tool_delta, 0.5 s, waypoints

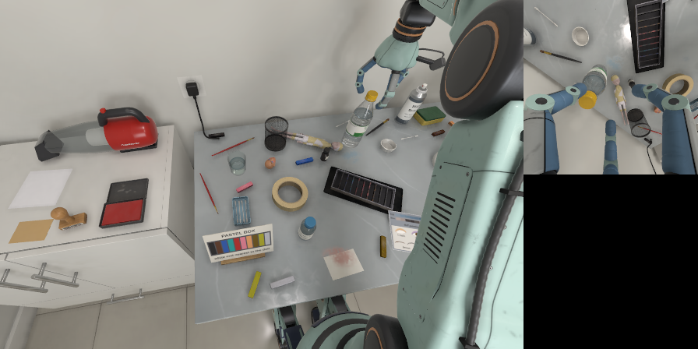R 320 390 532, 0 100 -1, -91 -1 -41, 73, tips 0 -47 147, 37 21 147, -37 21 147. Base. Head -10 56. Camera 635, 0 83 56, 100 0 0

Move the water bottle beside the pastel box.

R450478491501499498493t500506500i498499500m502499500 B500500500
